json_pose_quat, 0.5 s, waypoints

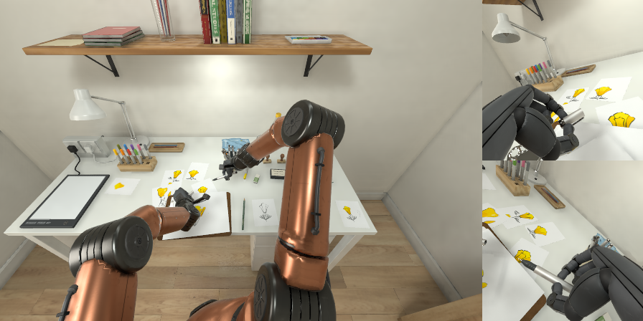R 484 -404 155, 8 33 -94, 89 -44 -8, 2, tips 14 28 91, 16 45 92, 5 38 52, -9 36 48. L 564 -255 90, 33 -47 -82, -94 -11 -32, 3, tips 14 -26 92, 16 -45 92, 5 -38 53, -8 -36 47. Camera 39 -59 769, 52 -52 -68, -71 -71 0
{"right": {"position": [0.484, -0.404, 0.155], "rotation": [0.124, -0.841, -0.513, -0.122], "gripper": 0.002, "thumb": [0.014, 0.028, 0.091], "index": [0.016, 0.045, 0.092], "middle": [0.005, 0.038, 0.052], "ring": [-0.009, 0.036, 0.048]}, "left": {"position": [0.564, -0.255, 0.090], "rotation": [0.055, 0.683, -0.666, 0.296], "gripper": 0.003, "thumb": [0.014, -0.026, 0.092], "index": [0.016, -0.045, 0.092], "middle": [0.005, -0.038, 0.053], "ring": [-0.008, -0.036, 0.047]}}

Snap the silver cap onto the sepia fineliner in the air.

{"right": {"position": [0.485, -0.398, 0.155], "rotation": [0.131, -0.856, -0.485, -0.121], "gripper": 0.000, "thumb": [0.015, 0.034, 0.088], "index": [0.017, 0.039, 0.089], "ring": [-0.009, 0.035, 0.048]}, "left": {"position": [0.551, -0.271, 0.132], "rotation": [-0.001, 0.553, -0.731, 0.398], "gripper": 0.000, "thumb": [0.015, -0.035, 0.087], "index": [0.017, -0.039, 0.088], "ring": [-0.008, -0.035, 0.048]}}
